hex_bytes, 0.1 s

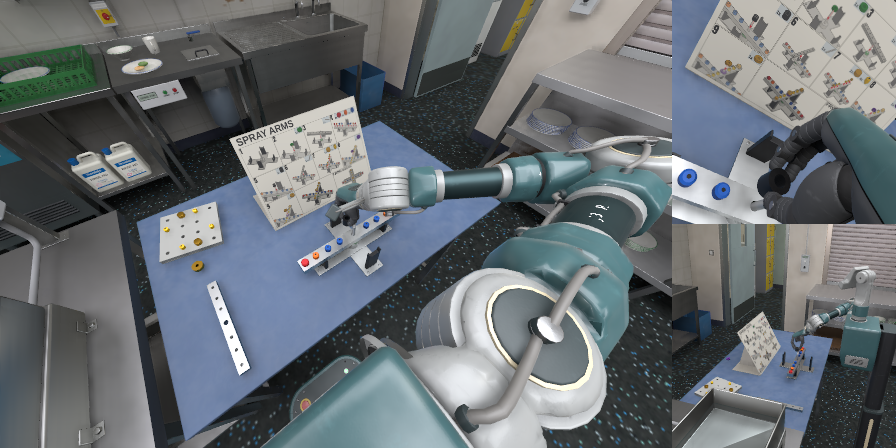R 30 486 366, 0 100 0, -47 0 88, 16, tips 15 31 124, 23 63 125, 6 61 125, -10 43 56, -22 42 51. Base. Head -35 54. Camera 650, 0 81 58, 100 0 0

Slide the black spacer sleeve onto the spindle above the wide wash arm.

7A78007E8800800800FBA800800800800800800800800800800800800800800800800800800800800
